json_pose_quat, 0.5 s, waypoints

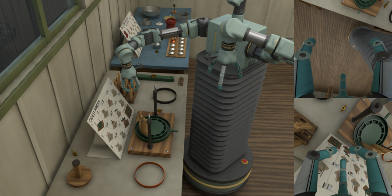R 574 -268 965, -11 8 -99, 61 80 0, 36, tips 0 -26 147, 22 13 147, -22 13 147. L 398 232 1211, 0 0 -100, 0 -100 0, 142, tips 0 82 147, 71 -41 147, -71 -41 147. Base. Camera 1344 901 1926, -48 -64 -60, -79 62 -2
{"right": {"position": [0.574, -0.268, 0.965], "rotation": [0.064, -0.319, -0.945, -0.019], "gripper": 0.036, "thumb": [0.000, -0.026, 0.147], "index": [0.022, 0.013, 0.147], "middle": [-0.022, 0.013, 0.147]}, "left": {"position": [0.398, 0.232, 1.211], "rotation": [0.000, 1.000, 0.000, -0.001], "gripper": 0.142, "thumb": [0.000, 0.082, 0.147], "index": [0.071, -0.041, 0.147], "middle": [-0.071, -0.041, 0.147]}, "base": [0.000, 0.000, 0.000]}

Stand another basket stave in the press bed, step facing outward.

{"right": {"position": [0.522, -0.418, 0.963], "rotation": [0.038, -0.032, -0.999, -0.001], "gripper": 0.035, "middle": [-0.023, 0.013, 0.147]}, "left": {"position": [0.398, 0.231, 1.211], "rotation": [0.000, 1.000, 0.000, 0.000]}}
